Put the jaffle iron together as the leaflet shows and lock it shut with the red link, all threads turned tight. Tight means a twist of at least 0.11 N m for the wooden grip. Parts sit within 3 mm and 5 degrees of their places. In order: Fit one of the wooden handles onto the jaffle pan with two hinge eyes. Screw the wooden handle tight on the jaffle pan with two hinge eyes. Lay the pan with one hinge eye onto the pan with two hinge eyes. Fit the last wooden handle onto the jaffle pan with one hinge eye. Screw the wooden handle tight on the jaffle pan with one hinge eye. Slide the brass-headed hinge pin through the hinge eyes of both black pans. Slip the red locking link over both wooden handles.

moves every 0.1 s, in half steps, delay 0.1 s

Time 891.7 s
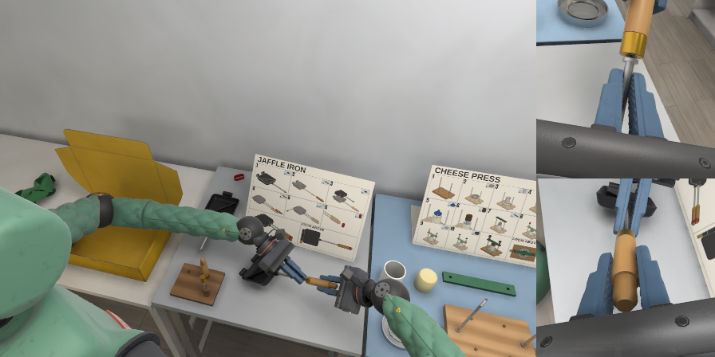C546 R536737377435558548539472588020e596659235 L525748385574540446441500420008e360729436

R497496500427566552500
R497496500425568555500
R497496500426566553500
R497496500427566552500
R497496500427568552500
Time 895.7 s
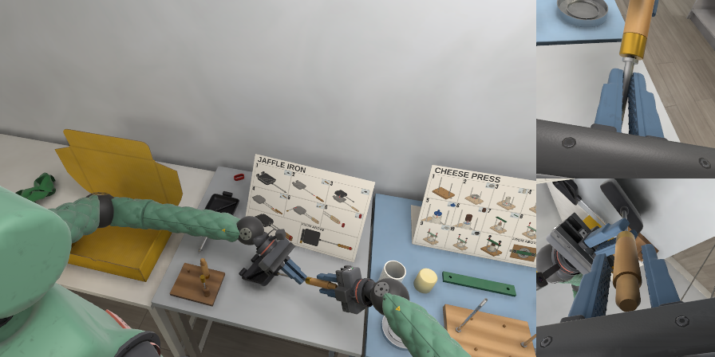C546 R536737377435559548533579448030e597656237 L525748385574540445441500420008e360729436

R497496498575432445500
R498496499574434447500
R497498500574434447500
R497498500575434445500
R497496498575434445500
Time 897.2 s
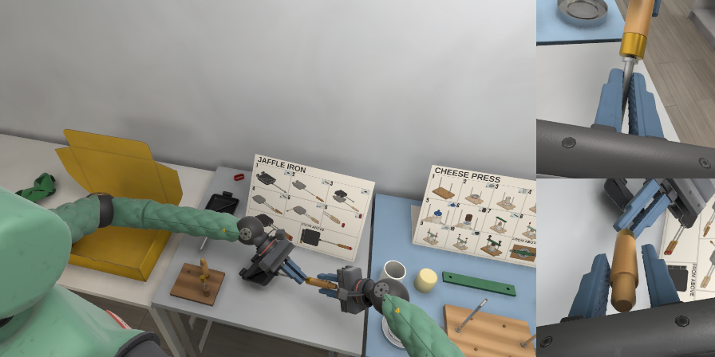C546 R536737377435559548480426564030e596660235 L525748385574540445441500420008e360729436

R496496499520482485500
hold
hold
R497498500499500502469
hold
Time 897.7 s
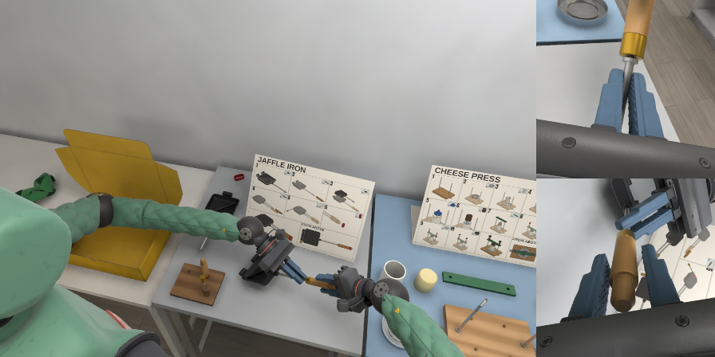C546 R536737377435559548464420549030e596661235 L525748385574540445441500420008e360729436

hold
R497496498
R497496498497504500500
R497496498473524518500
R498496499445548537500e505496511
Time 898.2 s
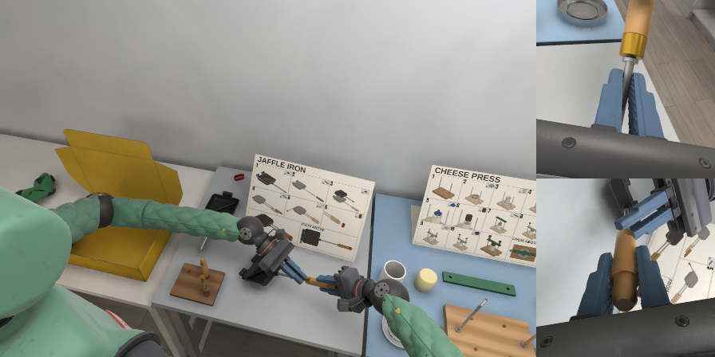C546 R536737377434558548473422557020e596661235 L525748385574539445440500420008e360729436

R498496499430562548500
R498496499426564551500
R497498498425566552500
R497498498425566552500
R497496500425566552500
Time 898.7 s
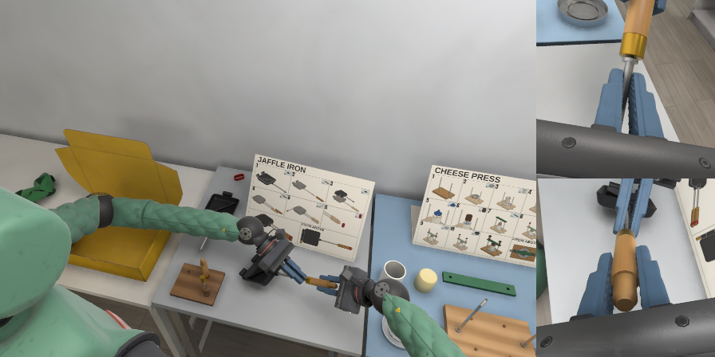C546 R536737377434558548544478587020e597659235 L525748385574539445441500420008e360729436

R497496500426566553500
R497496500427566552500e504496515
R497496500425568552500
R497496500427566552500
R497496500427568552500
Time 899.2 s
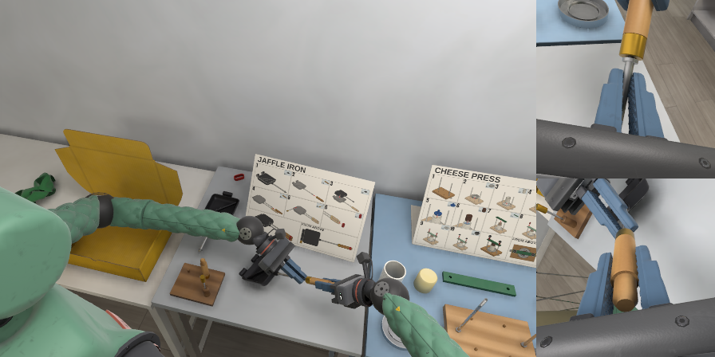C546 R536737377434559547575548545020e597658236 L525748385574539446441500419008e360729436

R498496499425570552500
R499496502427568552500
R500498500425568552500
R500498500426568551500
R500498500426566551500e505492513
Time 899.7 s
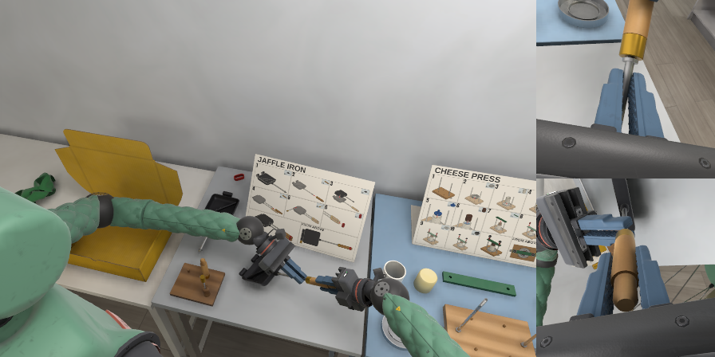C546 R535737377434558548535580451020e597657237 L525748385574540446441500419008e360729436

R498496499426566551500
R498496499426566551500
R498498499426566551500
R498498499426566551500
R498498499425566552500
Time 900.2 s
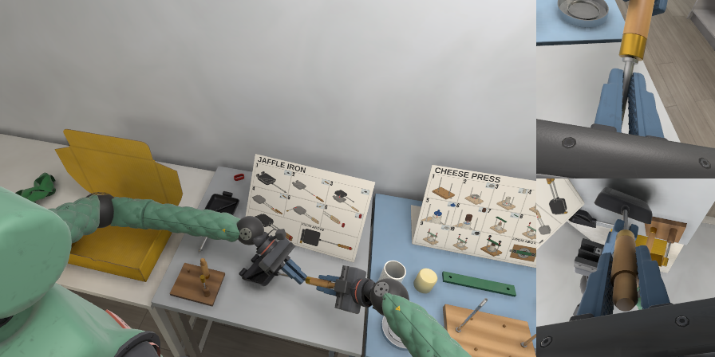C546 R535737377435558548461529412020e598655237 L525748385574540446441500419008e360729436

R498496499427566552500
R498496499426566553500
R498496499423568554500
R498496499423568554500e505492513
R498498499443554540500
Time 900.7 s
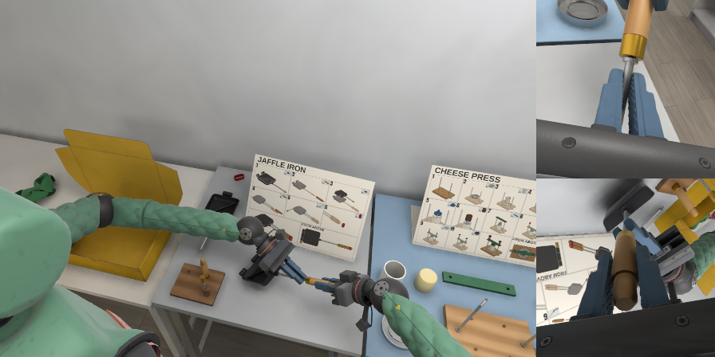C546 R535737377434559548425457449020e598654238 L525748385574539445441500420008e360729436

R498498499472526519500
hold
hold
R497496500500502497510
hold
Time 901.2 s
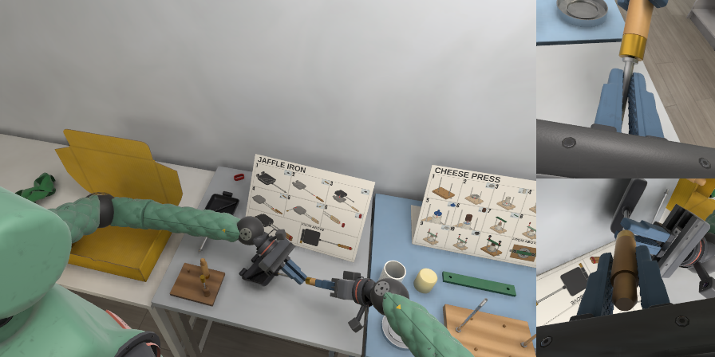C546 R535737377434558548426439473020e598653239 L525748385574540445441500420008e360729436

hold
hold
R498496499501500498500
R498496499520482485500
R497496498550456464500
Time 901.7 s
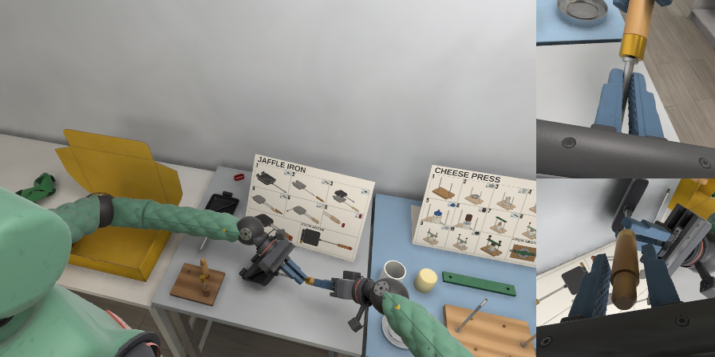C546 R536737377435559548424444467030e598653238 L525748385574540445441500420008e360729436

R496498499569438450500
R496498499575432445500
R498498499575434445500
R497496498572436445500
R497496498575434445500e502502511
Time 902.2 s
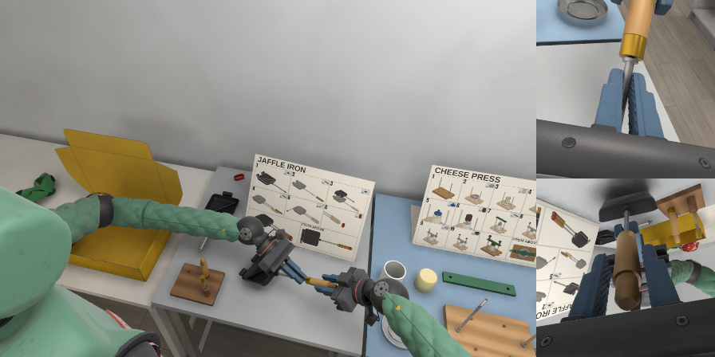C546 R536737377435559548446509416030e598655238 L525748385574540446441500420008e360729436

R496496499575432445500
R497496500575432445500
R497498498572434445500
R498498499571436447500
R497496498574434447500
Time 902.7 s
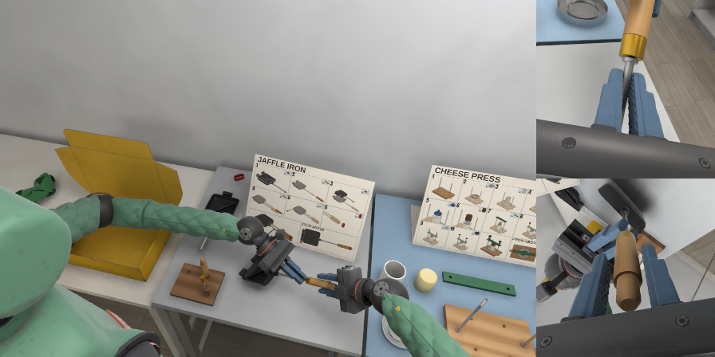C546 R536737377435559548525576440030e597656237 L525748385574540446441500420008e360729436

R496496499574434447500
R496498499575432445500
R497498500575432445500
R498496499574434447500
R498496499574434447500
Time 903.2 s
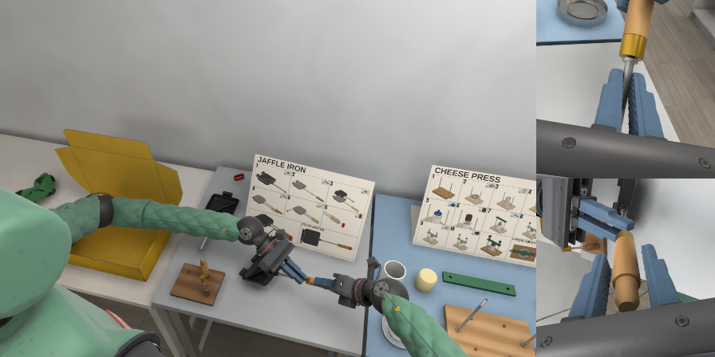C546 R536737377435559548574563523030e597658236 L525748385574540446441500420008e360729436

R497496498574434447500
R496498499574434447500e503504509
R496496499575434445500
R497496500574434447500
R497498498575432445500
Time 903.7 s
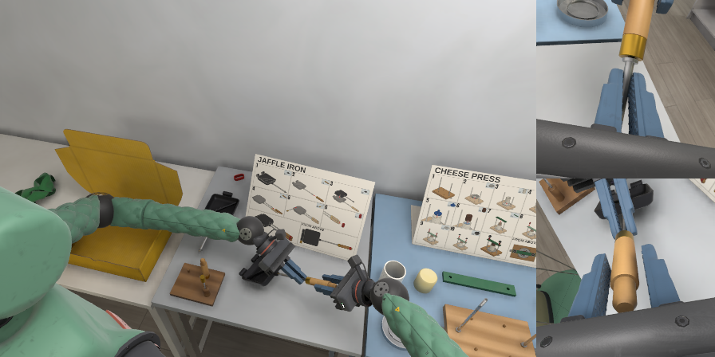C546 R536737377435559548553490584030e597658236 L525748385574539445441500420008e360729436

R498498499575434445500
R497496498572434445500
R496496499572434445500
R497496500574434447500
R497498500563444456500
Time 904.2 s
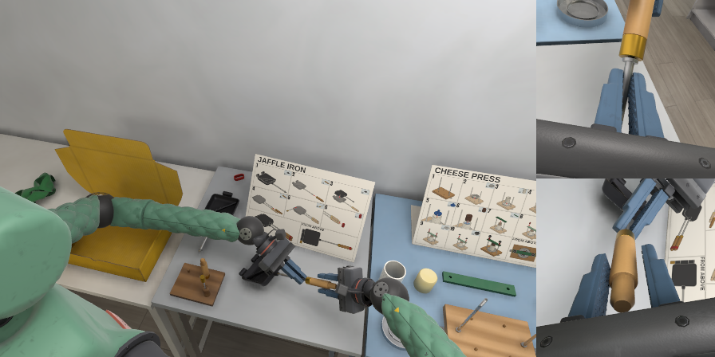C546 R536737377435559548489430571030e596660235 L525748385574540445441500420008e360729436

R497498498536468474500
R497496498511490491500
hold
hold
R497498500500500500470
hold
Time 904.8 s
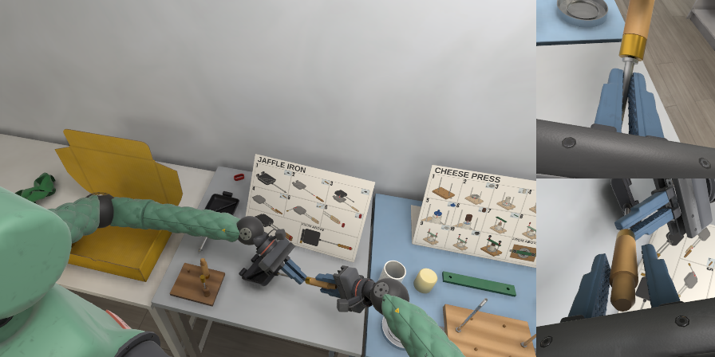C546 R536737377435559548464420549030e596661235 L525748385574540445441500420008e360729436

hold
hold
hold
hold
R497496498488510506500
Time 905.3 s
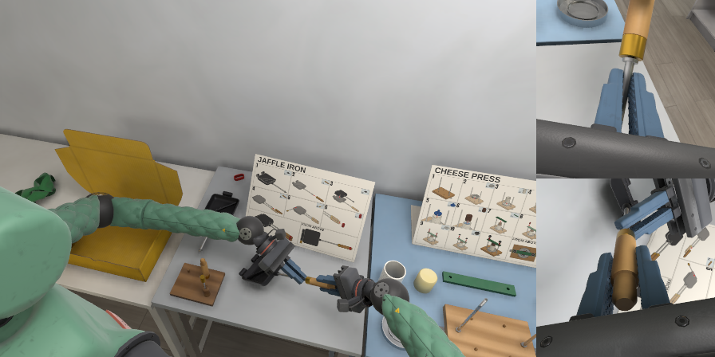C546 R536737377435558548465420549020e596661235 L525748385574539445441500420008e360729436

R497496498460534526500
R497496498437556544500e504494515
R498498499427564552500
R497496500425566552500
R497498500427564552500
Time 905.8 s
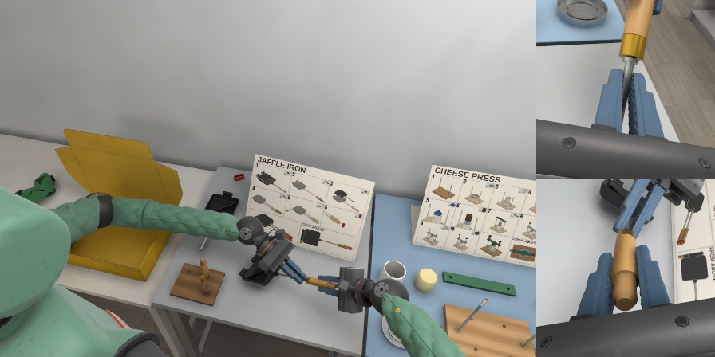C546 R536737377434558548522454586020e597659236 L525748385574539446441500419008e360729436

R496496499425566552500
R496496499425568552500
R496496499427566552500 L497498498
R497496500426566553500
R497496500426568553500
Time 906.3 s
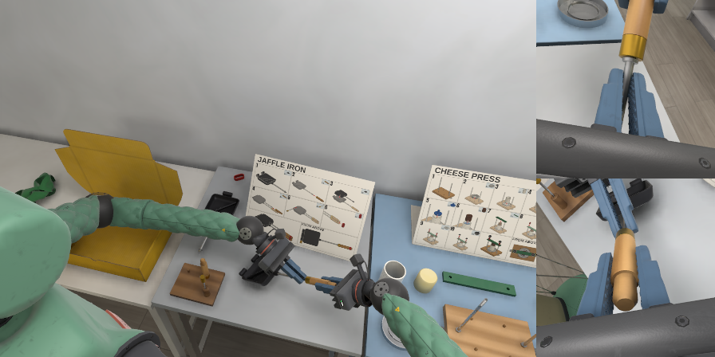C546 R535737377434558548573532561020e597658236 L525748385574539446441500419008e360729436

R497496500425568552500
R497496500427568552500
R499498502427568552500e505492513
R499498502427568552500
R499496502426568551500
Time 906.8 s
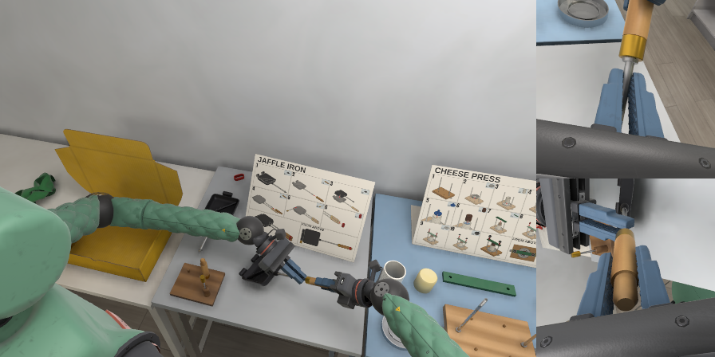C546 R535737377434558548555581478020e597657237 L525748385574539446441500419008e360729436

R497498500426568551500
R498498499426568551500
R498498499426566551500
R500498500425566552500
R498498499423568554500
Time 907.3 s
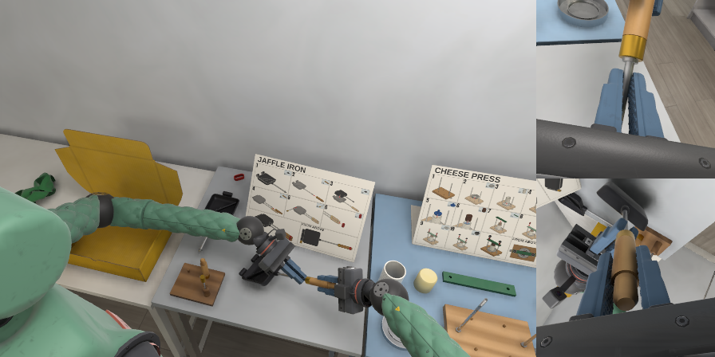C546 R535737377435558549485553417021e597656237 L525748385574539446441500420008e360729436

R498496499423568554500
R497496500425566552500
R497496500425568555500e505492521
R497496500425568555500
R497496500425568555500
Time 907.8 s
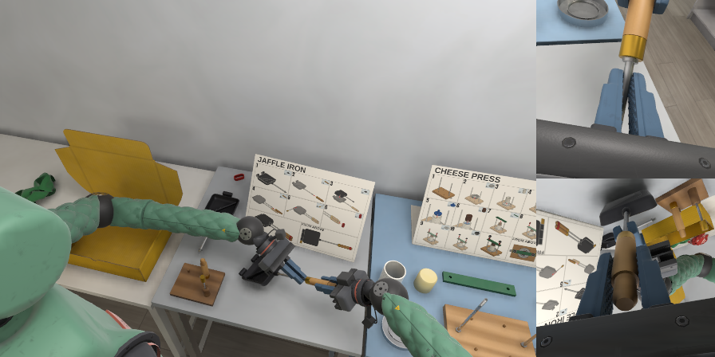C546 R535737377435559548429474435021e598653238 L525748385574540446441500420008e360729436

R498498499430566551500
R497496500455544532500
R497496500481520513500
hold
hold
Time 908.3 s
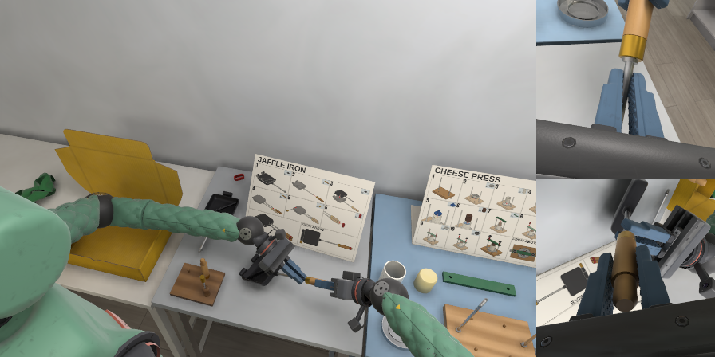C546 R535737377434559548426439473020e598653239 L525748385574539446441500420008e360729436

R499496502501500498539
hold
hold
hold
hold
hold
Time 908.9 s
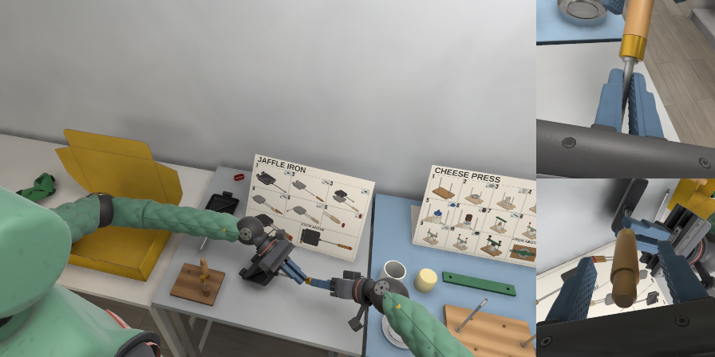C546 R536737377435559548425439473059e598653239 L525748385574540446441500420008e360729436

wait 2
R497496498
R502492494
R511484488
R524472480
R528460473500498497500
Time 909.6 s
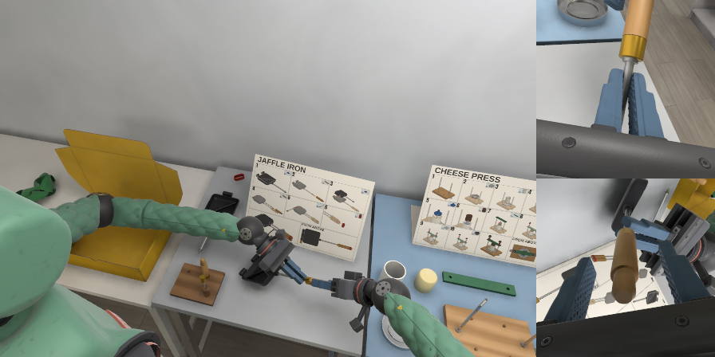C546 R538735376435559548425439473059e597652235 L525748385574540446441500420008e360729436

R519448479503494492500
R500438493508486486500
R469430513512476476500 L500502497502500501500
R443428529516468467500 L503508495504500505500
R425428541517462461500 L509522491508500510500
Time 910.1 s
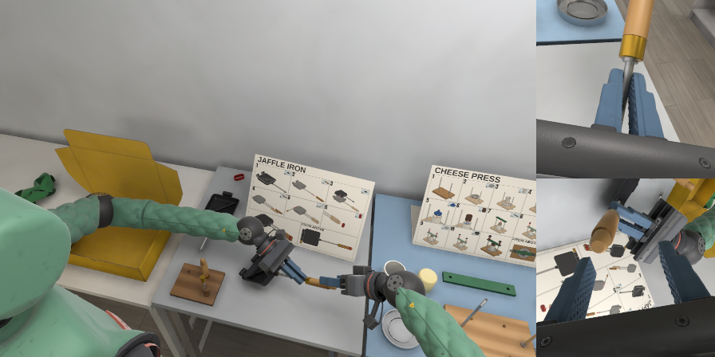C546 R538721375437564544422451460059e597649233 L526749385573541446441500420008e361728436

R416430547520458458500e527486594 L514532488511500515500
R415436548523452457500e525480615 L519542484515500520500
R411442550525446454500e524476629 L519548479517500524500
R410456552528440453500e517480643 L518550481517500524500
R408466555528436453500e511478656 L517552483518500523500
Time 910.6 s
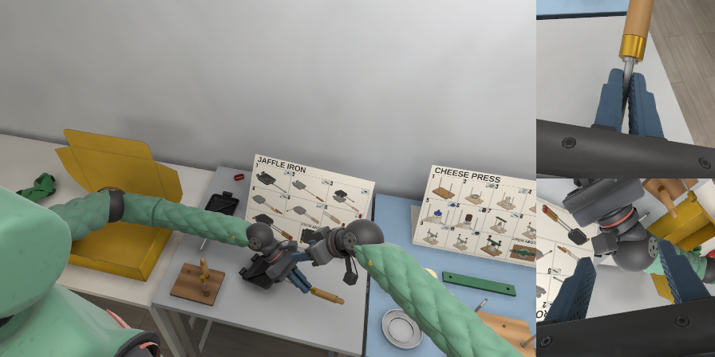C546 R517705387449579534437492423059e602644262 L530760381565559452441500420008e374724439

R413480551525438457500e501476652 L514552488518500523500
R425492545523446460500 L509554487517500524500
R447500531517460473500 L508554489517500524500
R466496520511476484500 L509546491517500521500
R484498506506490492500 L504540491515502518500
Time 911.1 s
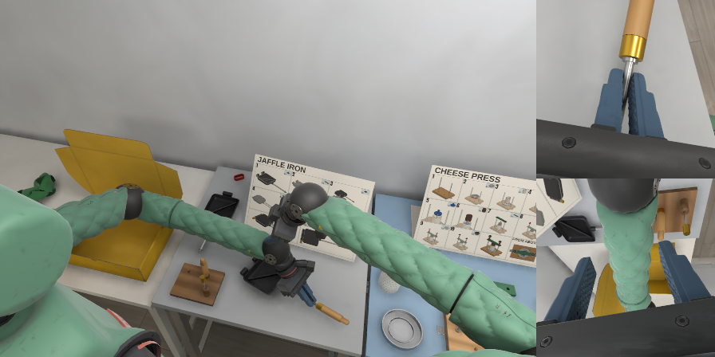C546 R499703399463588529481523405059e602639290 L534775379550578463441500419008e388721438

R493498500 L500528493511502512500
R497498498500500500500 L498516496505500506500
R496498499 L498506499502500504500
L498500499
hold
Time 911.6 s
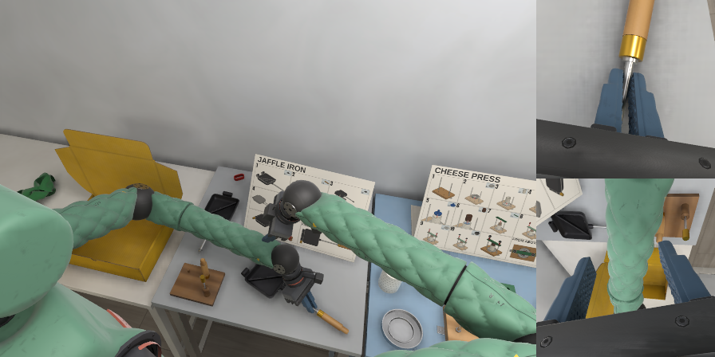C546 R498703399464589529484525404059e602639291 L535781378543585469440500420008e393720437

hold
hold
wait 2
L497498498500500500540
L497498498500500500540
L497498498500500500540
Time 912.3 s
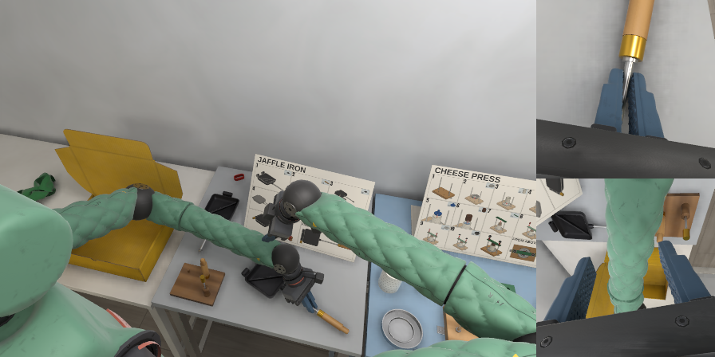C546 R498703400464589529484525404059e602639291 L535781378542585469440500420016e393720437

L498496499500500500540
L498496499500500500540
L498496499500500500540
L497496500500500500529
hold
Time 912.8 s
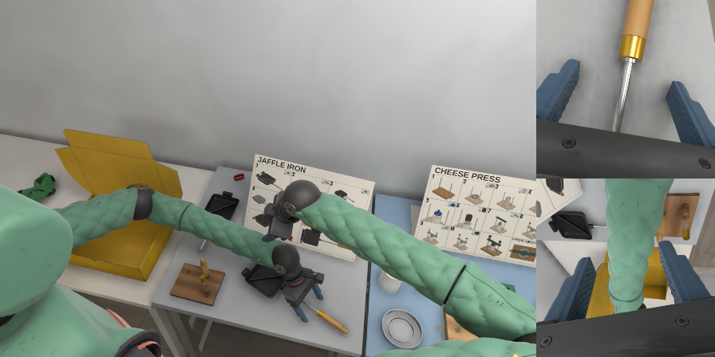C546 R498703400464589529484525404059e602639291 L535781378542585469440500420098e393720437

hold
L497498498
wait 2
L496494499
L493486503
L487474508
L479462512
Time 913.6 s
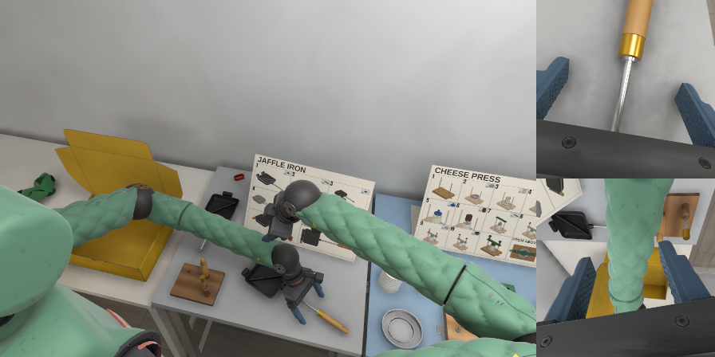C546 R498703400464589529484525404059e602639291 L534780379542585469440500420100e392719438

L467450516500498497500
L455442520499498494500
L439440521497494491500
L423442519495492487500e406488522
L410446518493488483500e386496516
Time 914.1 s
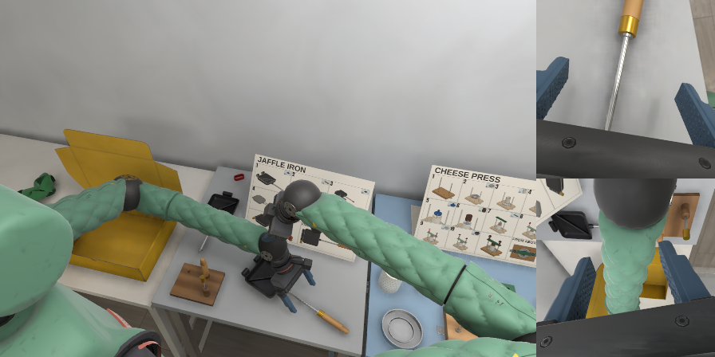C546 R498703400464588529484525404059e602639292 L525768383546583469442501418100e381715443

L403448517492486480500
R493502503501496498500 L398452517490484479500
R489510509503492492500 L398456514492484477500
R481526521506482485500 L398462514490482476500
R467544533510470475500e483502588 L395466514488480475500e347504464
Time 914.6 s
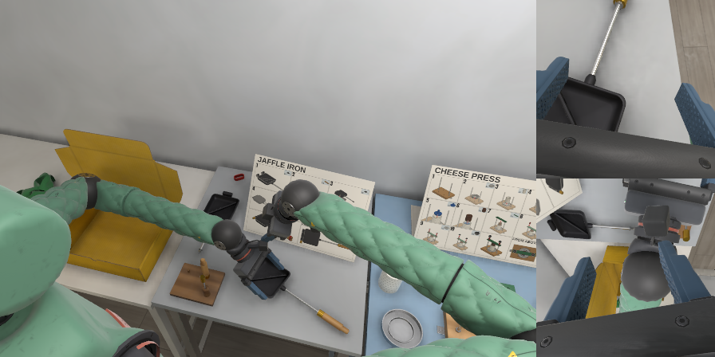C546 R497704401466589529489527404059e601639296 L498754388566570471455505411100e338717442

R452558547513462468500e474504618 L394470516488480475500e347496457
R438566557515456464500e462508639 L390472518490478476500e346492449
R430570561515456464500e451512647 L390478518490478476500e349486441
R426568561514456466500e443514645 L389480520490480476500
R427564556511460466500e433516641 L392482522492482477500
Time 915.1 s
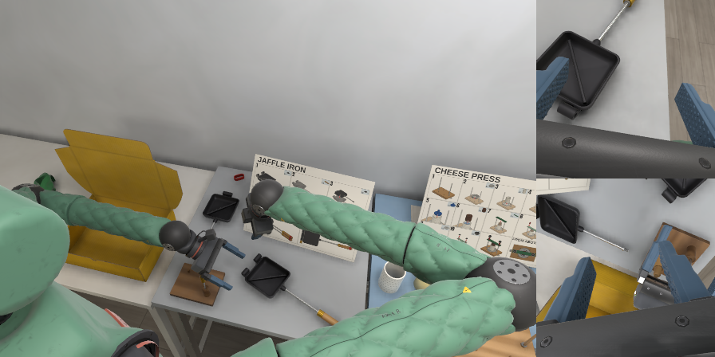C546 R483721415481593530532535412059e591641330 L470747393583551480474504404100e298714428

R424568557510460468500e423518642 L390486525494480481500
R426566558509460470500e417518633 L398488527495482482500
R428564557509462472500e415518621 L413488527496486485500
R429572556509462470500e408520618 L430492524497488491500
R434568556508464471500 L455492515499492494500
